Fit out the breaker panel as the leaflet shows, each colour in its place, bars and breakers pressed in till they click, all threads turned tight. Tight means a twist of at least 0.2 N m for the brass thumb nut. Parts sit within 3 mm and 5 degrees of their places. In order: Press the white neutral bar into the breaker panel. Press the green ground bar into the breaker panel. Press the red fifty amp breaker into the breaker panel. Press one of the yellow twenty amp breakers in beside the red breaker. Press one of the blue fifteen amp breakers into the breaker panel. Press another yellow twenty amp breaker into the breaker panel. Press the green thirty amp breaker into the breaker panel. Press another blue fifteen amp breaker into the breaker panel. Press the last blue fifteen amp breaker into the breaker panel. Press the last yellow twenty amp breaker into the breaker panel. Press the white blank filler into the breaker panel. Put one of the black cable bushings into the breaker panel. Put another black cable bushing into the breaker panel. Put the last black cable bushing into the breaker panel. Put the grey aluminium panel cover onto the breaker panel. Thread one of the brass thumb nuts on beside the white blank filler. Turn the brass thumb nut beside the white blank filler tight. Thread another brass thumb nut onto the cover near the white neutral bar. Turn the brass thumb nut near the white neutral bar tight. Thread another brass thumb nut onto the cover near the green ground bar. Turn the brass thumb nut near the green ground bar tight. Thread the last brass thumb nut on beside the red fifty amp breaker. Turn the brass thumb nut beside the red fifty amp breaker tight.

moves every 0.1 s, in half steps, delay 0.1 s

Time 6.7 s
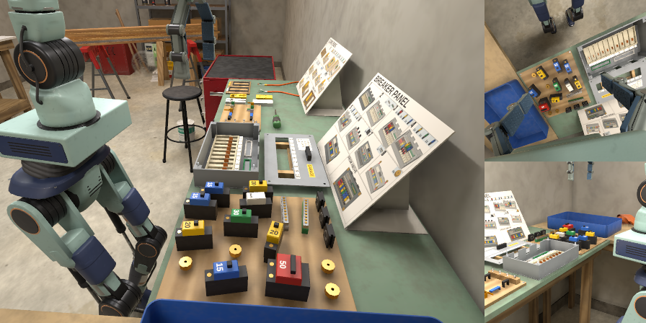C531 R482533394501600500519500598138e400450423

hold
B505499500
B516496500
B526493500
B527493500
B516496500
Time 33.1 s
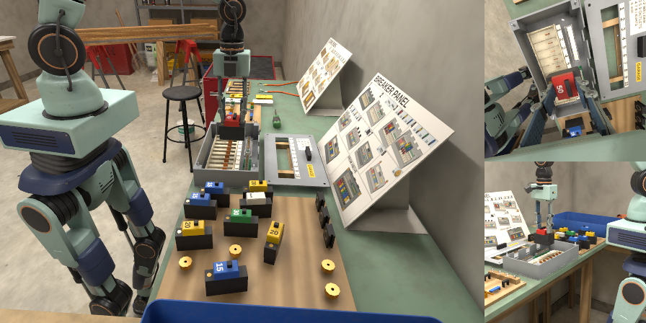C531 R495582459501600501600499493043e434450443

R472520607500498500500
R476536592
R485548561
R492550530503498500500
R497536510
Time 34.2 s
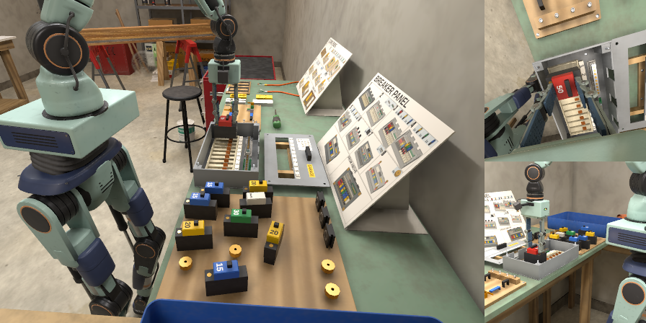C531 R489594479500600501600500495043e439456455

R502522506
R502526506
R500524503
R499524498
R500522500
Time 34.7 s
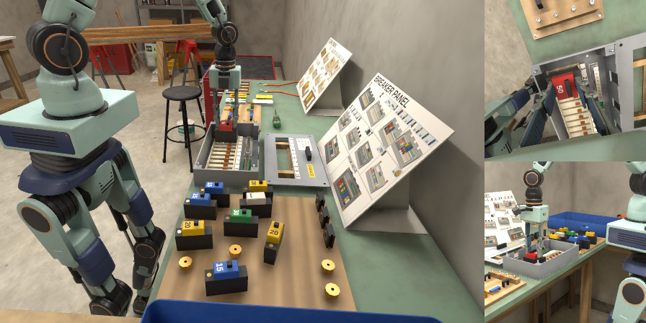C531 R489600481500600501600500495043e442460458

R500524500
R500530500
R500532500
hold
hold
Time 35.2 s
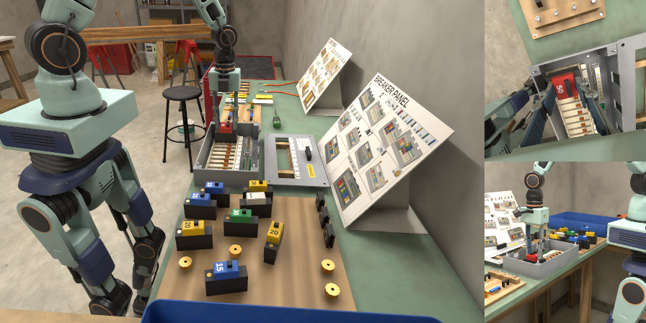C531 R489601480501600501600499495043e443460458

R500514500
R500500500
R500496500
hold
hold
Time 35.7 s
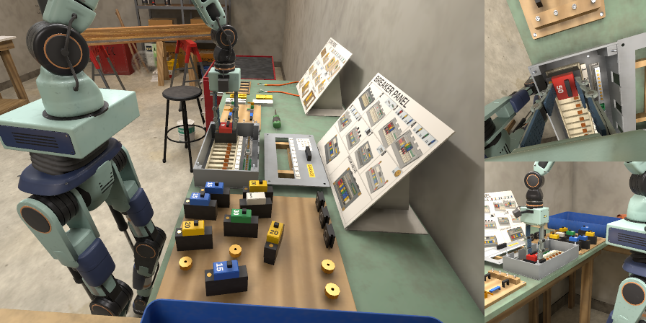C531 R489601480501600501600499495043e442460458

R500498500498500501511
hold
hold
R500500500
R500486497
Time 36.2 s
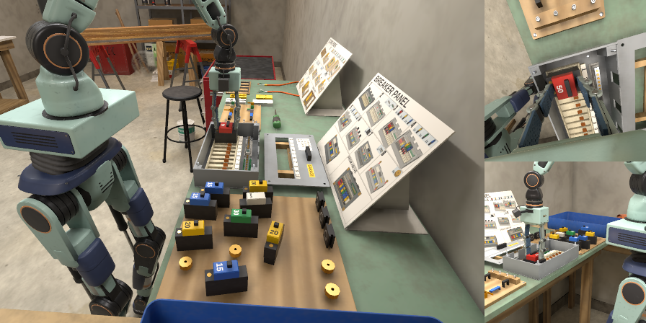C531 R489600481500600501600500495054e442460458

R502460493
R509448468500500500504
R521458427500498500500
R532474398
R538484383500496500500
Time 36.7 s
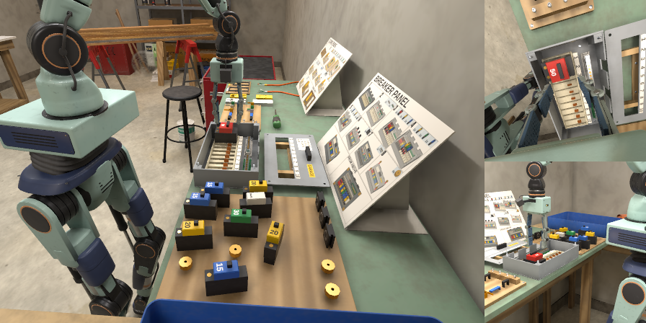C531 R494590467500600501600500496058e439454449

R537492381
R537496381500496500500
R536498380
R536496380497498500500
R537496381497498500500
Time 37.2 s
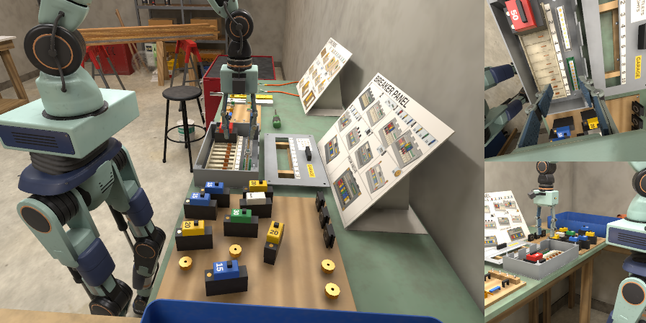C531 R503589434501600501600499499058e445453434

R539496380497496500500
R538498383500496500500
R535500382
R532508398499498498500
R523518426
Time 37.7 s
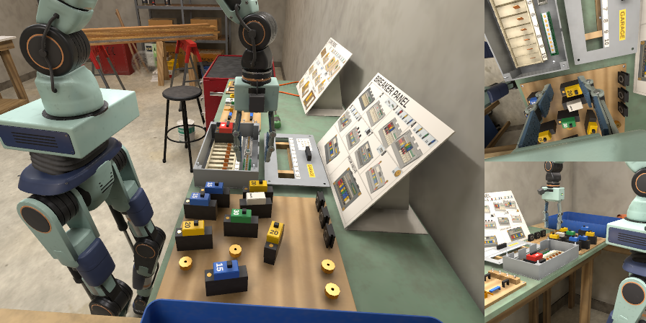C531 R513589403500600501600500502058e453458421

R515522459497498500500
R507518482
R500510497
hold
hold
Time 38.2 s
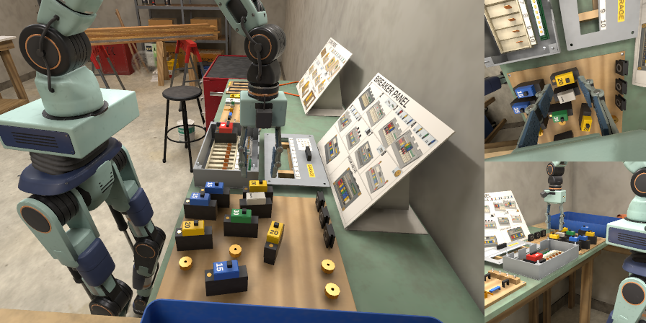C531 R515593397501600500600499503058e456461419

hold
R500520500
R500540500
R500548500
R500542500
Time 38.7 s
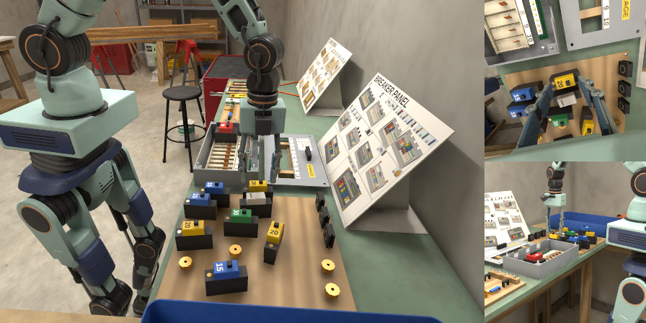C531 R515599397500600500600500503058e460464418

R500524500
R500508500
hold
R498500501500500500475
hold
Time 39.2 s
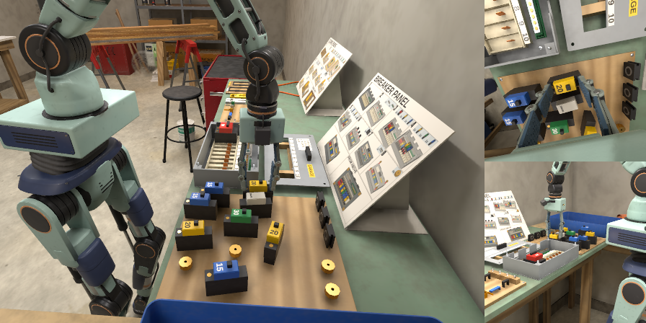C531 R515602397501600500600499503056e461465418

hold
hold
hold
hold
hold
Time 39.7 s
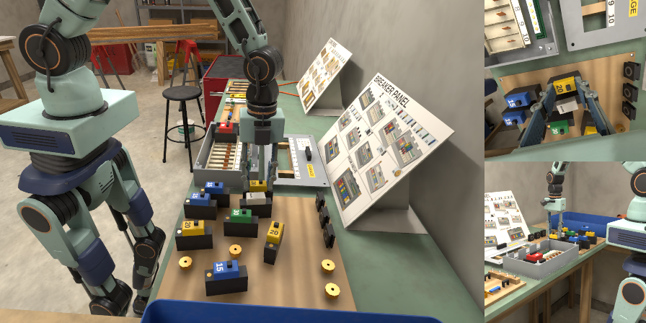C531 R515602397501600500600499503043e461465418

hold
R500476500
R501448502
R497424512
R488418528
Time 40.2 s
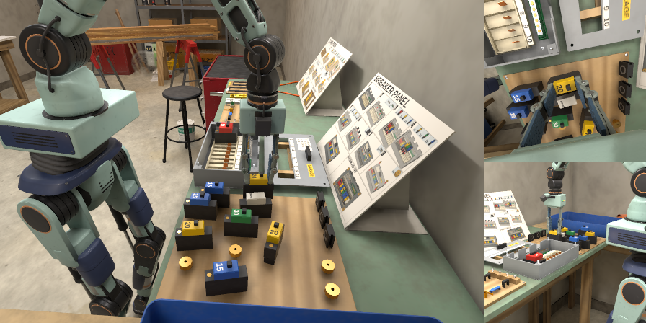C531 R515593398501600500600499503043e456460419

R478434558500502500500
R472454583500504500500
R465480600
R461496606501504502500
R459504607
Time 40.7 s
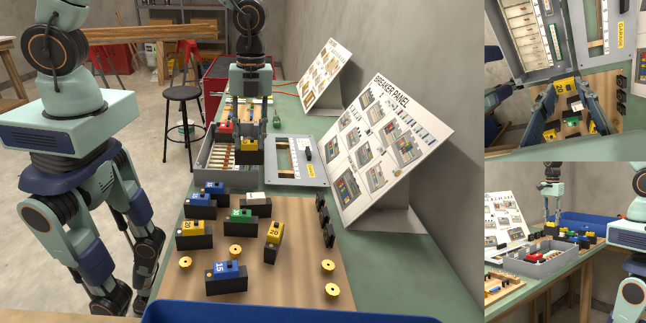C531 R506583420501600500600499500043e443452429

R462504607501504502500
R462506610
R462506607501504502500
R460508608
R462510607500504500500
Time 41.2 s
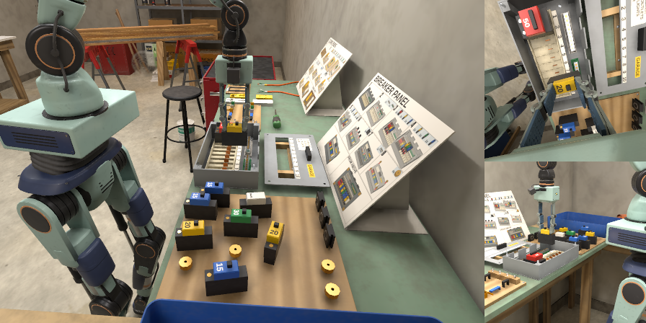C531 R496584450500600500600500497043e437450440

R463518599
R468528588501502502500
R478536561503502500500
R489538533
R495528511
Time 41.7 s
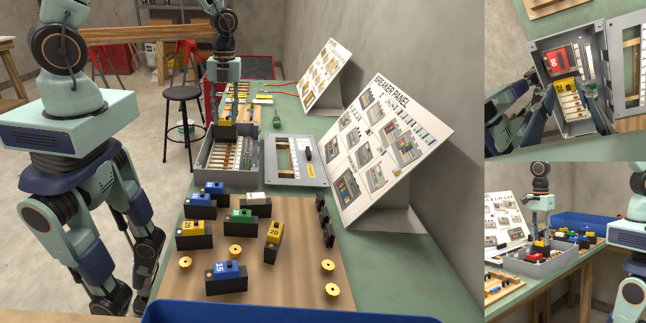C531 R489592469500600500600500495043e438454450

R498514501
R500504500
hold
hold
hold
R502510503
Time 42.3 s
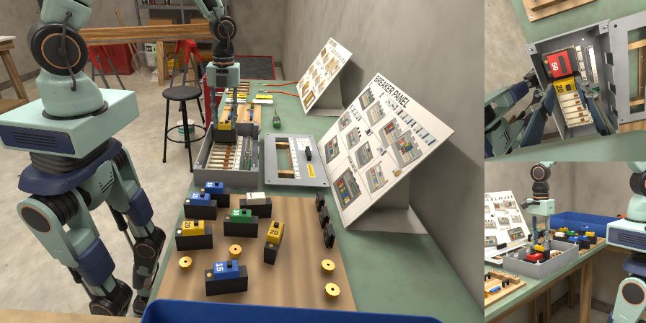C531 R489594470500600500600500495043e439455451

R502522506
R501528504
R500526503
R498524501
R500522500
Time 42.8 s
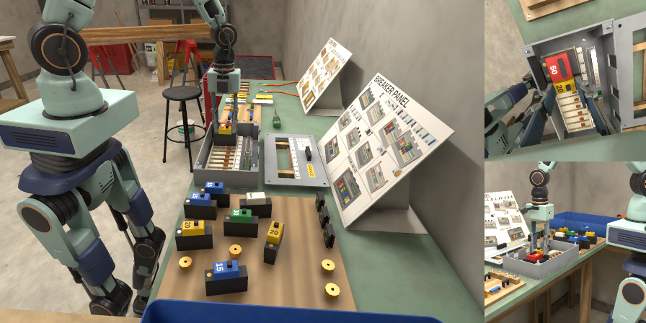C531 R489600471500600500600500495043e443458453

R500522500
R501528502
R500530500
hold
hold
R501514502e511504495
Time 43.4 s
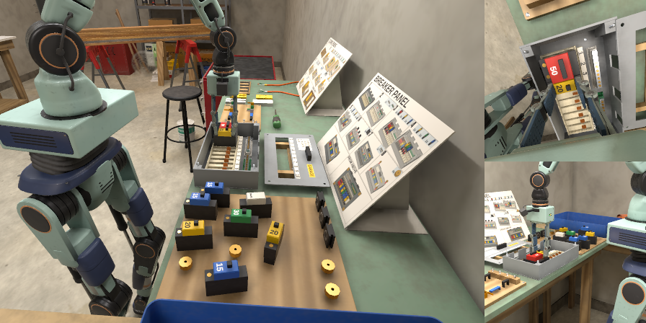C531 R489601471500600500600500495043e444458454

R501500502e502498489
R500496500e498498494
hold
hold
R501496502500500500511
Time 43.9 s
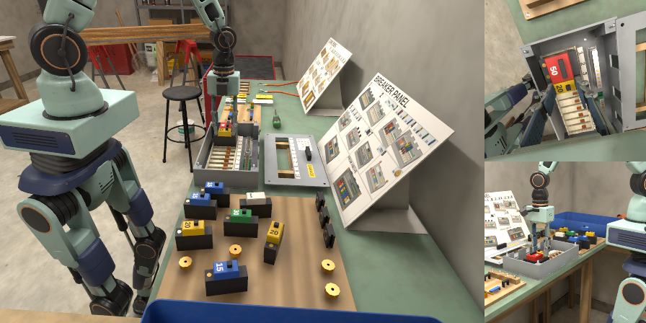C531 R489601471500600500600500495043e443458452

hold
R500498500
hold
R500488497
R500464497
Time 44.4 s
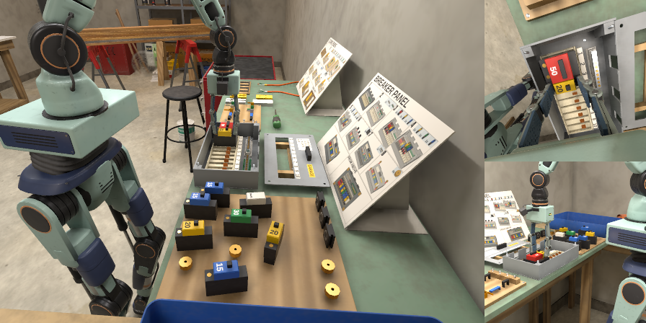C531 R489600471500600500600500495054e443457452

R499452476500500500504
R497458438
R499470407
R498484392
R498492385
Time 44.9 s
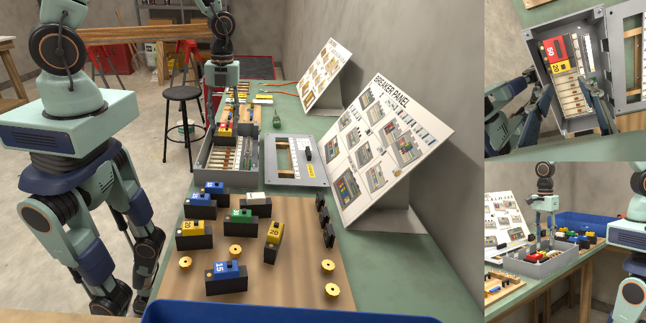C531 R489590456500600501600500495058e436450441

R498496385
R498496385
R498496385
R497496388500498500500
R499496387
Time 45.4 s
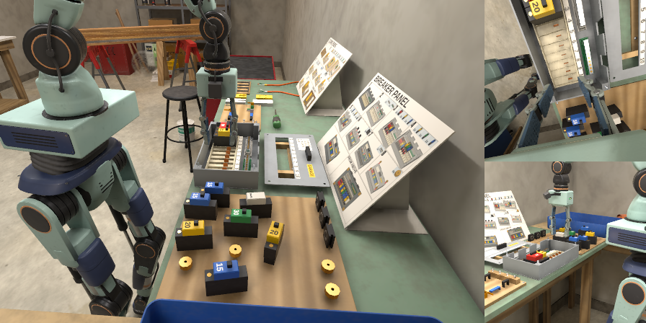C531 R488589425500600501600500495058e436448427

R499498387
R498502390497500500500
R499510407
R499518438
R501522467
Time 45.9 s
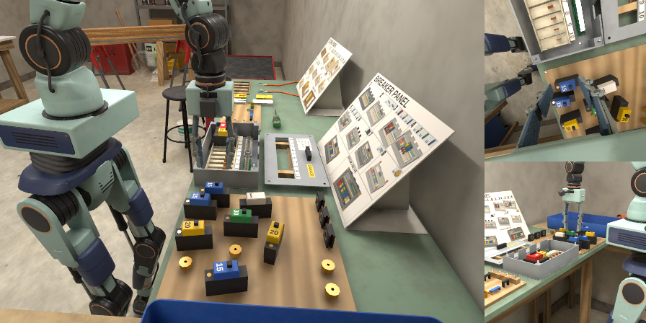C531 R487590397501600501600499496058e439450417

R500516490
R500508500
hold
hold
R500500500
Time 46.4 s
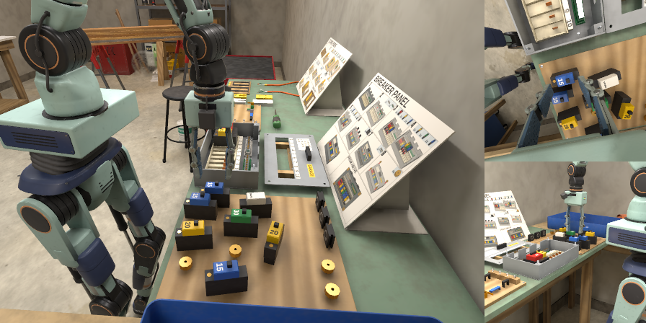C531 R487593395501600500600499496058e441451417

hold
R500512500
R500530500
R500544500
R500546500
R500534500
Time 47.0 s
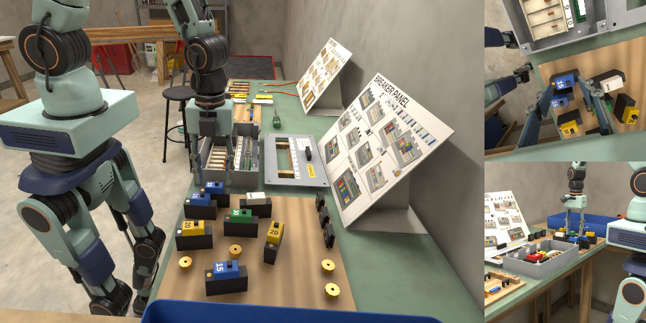C531 R487599395500600500600500496058e448455415

R500516500
hold
hold
R500500500500500500475
hold
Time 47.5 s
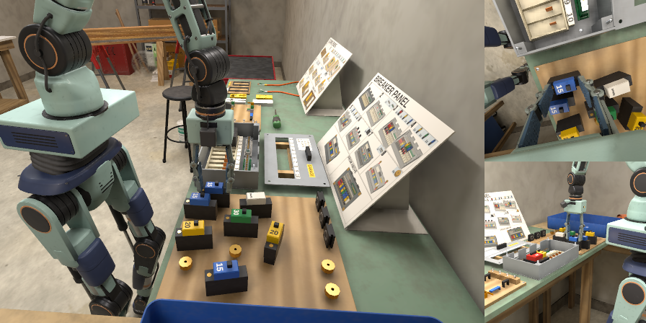C531 R487603395501600500600499496058e449456414

hold
hold
hold
hold
hold
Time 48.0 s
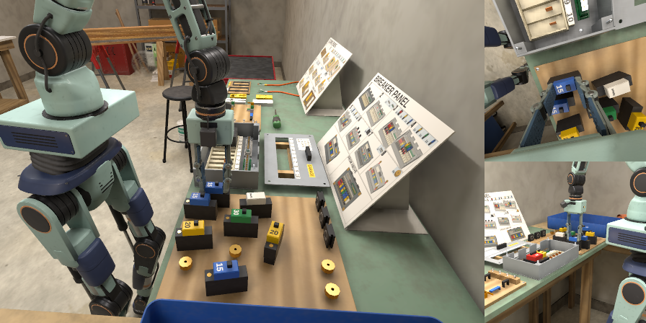C531 R487603395501600500600499496043e449456414

hold
hold
hold
R501470502
R500442507
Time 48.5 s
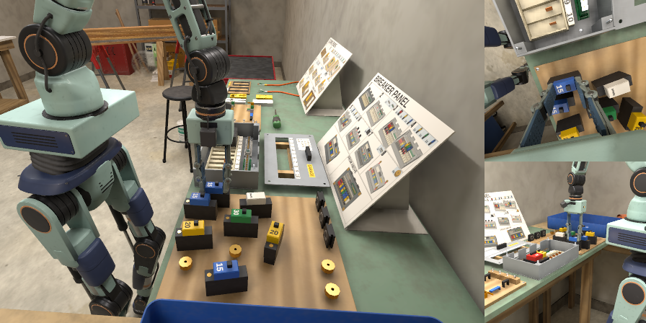C531 R488600395501600500600499496043e448455415

R499428536
R500432567
R502454598
R502480618
R501498626
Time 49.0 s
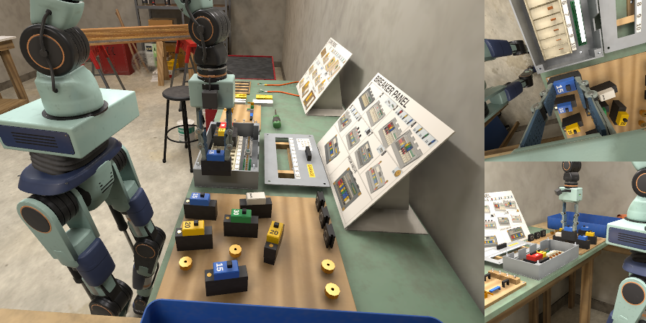C531 R488587415501600499600499496043e435447426

R502506628
R502508628503502500500
R502508625
R501510623
R502514618
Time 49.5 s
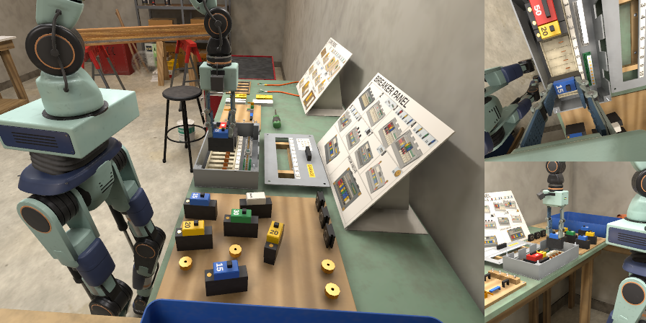C531 R488589449500600500600500495043e435449439

R500522592
R501526562
R501520529
R502514509
hold
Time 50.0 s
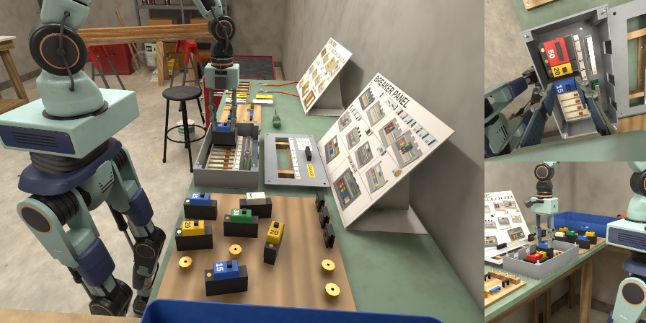C531 R489594463500600501600500495043e439453447

hold
hold
R500512503
R500524507
R500526507
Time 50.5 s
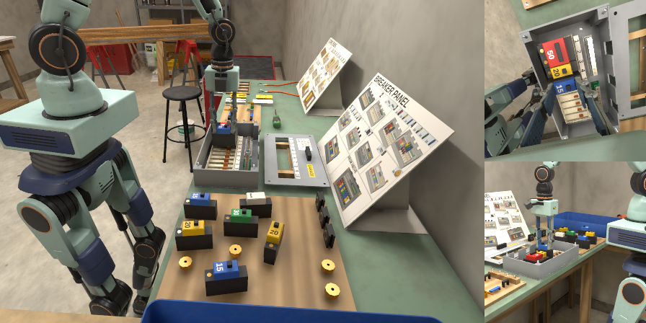C531 R489597464500600501600500495043e441455448

R500524503
R499522498
R500522500
R500522500
R500528500
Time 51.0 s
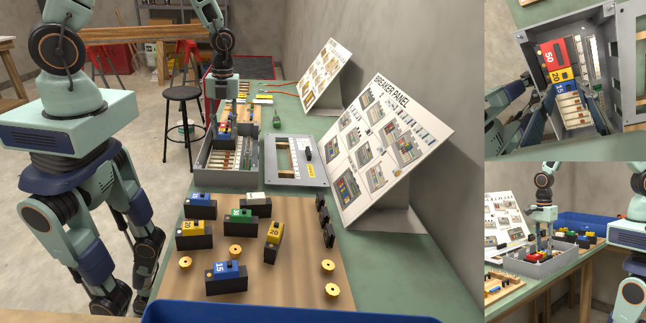C531 R489601464500600501600500495043e444457450

R500530500
hold
hold
R500514500
R500500500
R500496500
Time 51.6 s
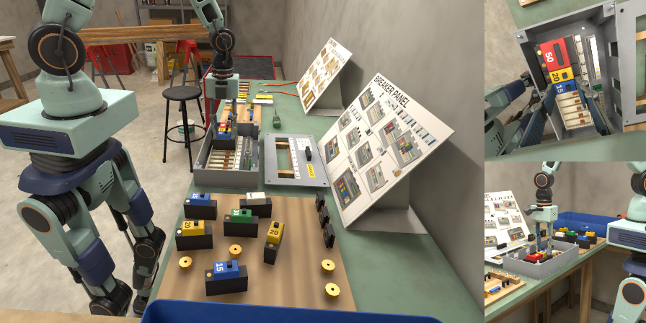C531 R489601464500600501600500495043e443457450

hold
hold
R500496500500500500511
hold
R500498500
hold
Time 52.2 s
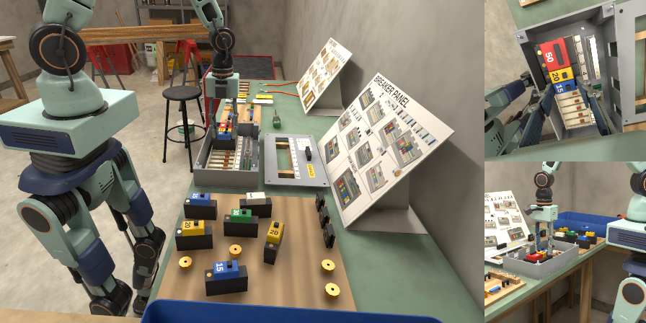C531 R489600464500600501600500495054e443457450

R500488500
R499462496
R497450472500500500504
R494458435500498500500
R492474402500496500500
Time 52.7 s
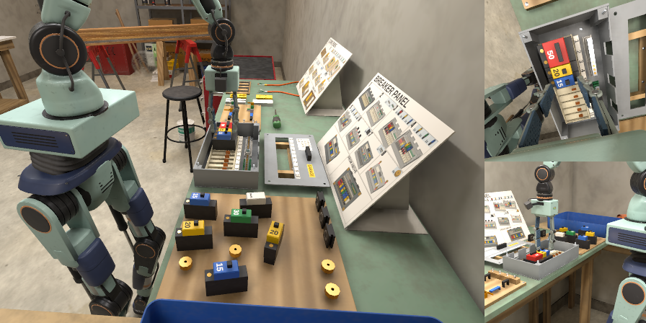C531 R488593460501600501600499495058e437452444

R492484387500494500500
R490492385498494501500
R491496383498494501500
R491498383
R491498383500496500500
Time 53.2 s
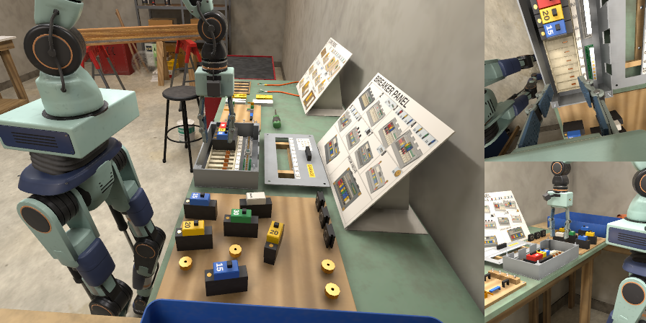C531 R486590430501600501600499500058e435448429

R491498383498494501500
R490496385498494501500
R490496385497494500500
R491496383497494500500
R491498383
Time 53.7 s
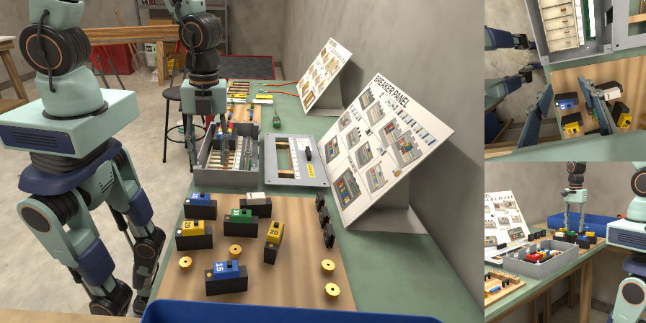C531 R483589398501600501600499505058e435448417

R491498383500496500500
R492500384500494500500
R490502385497494500500
R492510404497496500500
R493520433
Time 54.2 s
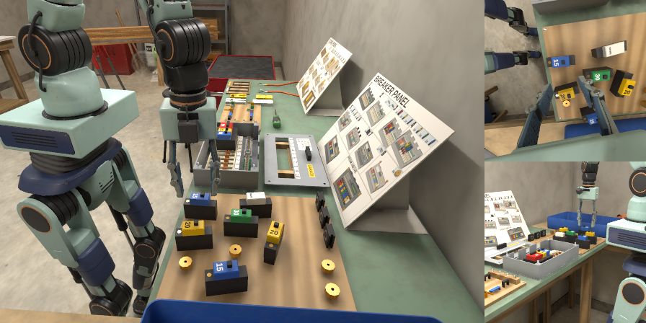C531 R480589367501600501599499510058e439452403

R498522464498498501500
R501516487
R500508500
R500502503499500498500
hold
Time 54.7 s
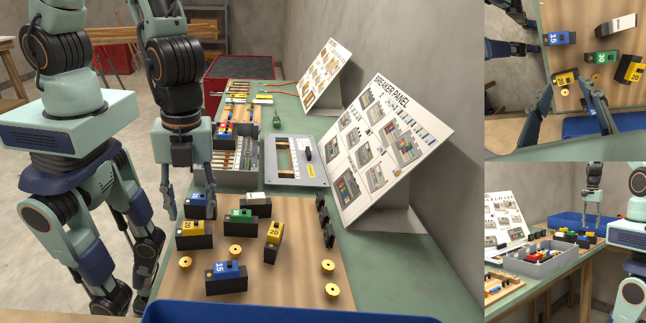C531 R480593360500600500599500511058e442454400

hold
hold
R502520499
R502540499
R502548499
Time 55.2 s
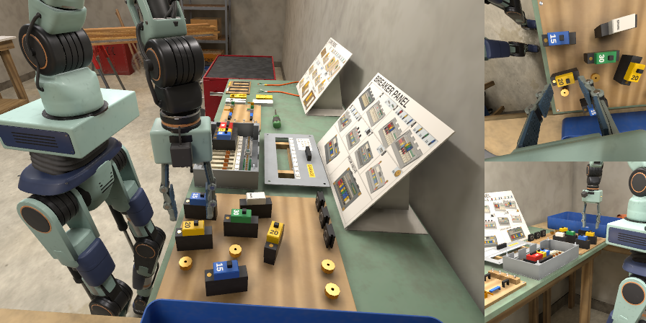C531 R480595360501600500599499511058e444456398

R500542500
R498524501
R500508500
hold
R500500500500500500475
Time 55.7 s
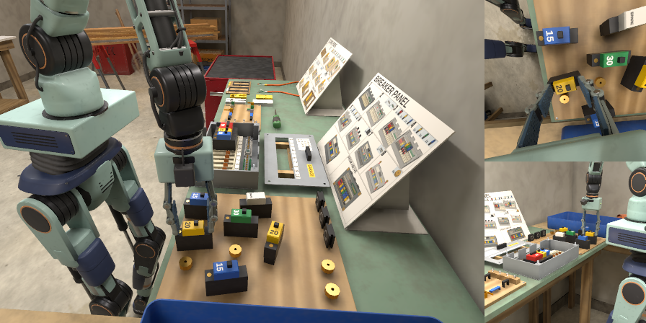C531 R480602360501600500599499511058e448459396

hold
hold
hold
hold
hold
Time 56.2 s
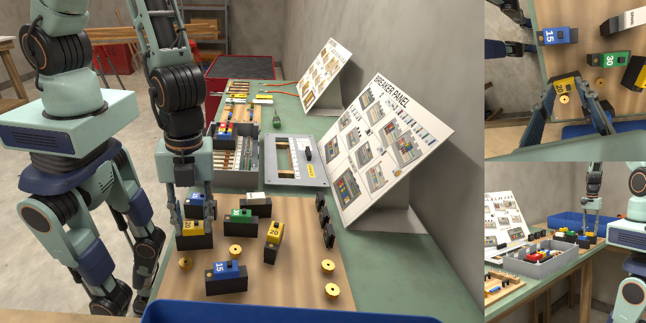C531 R480603360501600500599499511043e448459396

hold
hold
R500472500
R500442503e463468520
R501420519
